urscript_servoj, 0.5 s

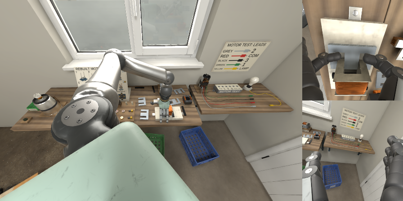R joints -25 59 66 120 -59 30 144, 472 -406 466, 75 65 -13, 65 -66 38, 126, tips 0 -75 145, 23 74 147, 0 74 147, -23 74 147. L joints 90 61 -112 105 -69 -8 5, 472 366 41, 2 3 -100, 61 79 4, 39, tips 0 28 129, 23 -92 138, 0 -28 131, -23 -94 137. Torso joints 734. Base. Head 50 47. Camera 105 60 680, 43 52 -74, 77 -64 0
servoj([-0.4288, 1.0213, 1.1519, 2.1015, -1.0241, 0.5207, 2.5092]) # right
rq_move(0) # right
set_thumb([0.000, -0.075, 0.145]) # right
set_index([0.023, 0.074, 0.147]) # right
set_middle([0.000, 0.074, 0.147]) # right
set_ring([-0.023, 0.074, 0.147]) # right
servoj([1.5679, 1.0655, -1.9545, 1.8290, -1.2020, -0.1383, 0.0941]) # left
rq_move(176) # left
set_thumb([0.000, 0.028, 0.129]) # left
set_index([0.023, -0.092, 0.138]) # left
set_middle([0.000, -0.028, 0.131]) # left
set_ring([-0.023, -0.094, 0.137]) # left
set_torso([0.734])
set_base([0.000, 0.000, 0.0000])
set_head([0.8793, 0.8283])

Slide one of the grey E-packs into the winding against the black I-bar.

servoj([-0.4287, 1.0223, 1.1501, 2.1006, -1.0231, 0.5200, 2.5090]) # right
servoj([1.5395, 1.1248, -1.9572, 1.8288, -1.1703, -0.1148, 0.0391]) # left
set_thumb([0.000, 0.029, 0.129]) # left
set_index([0.023, -0.102, 0.130]) # left
set_middle([0.000, -0.027, 0.130]) # left
set_ring([-0.023, -0.102, 0.130]) # left
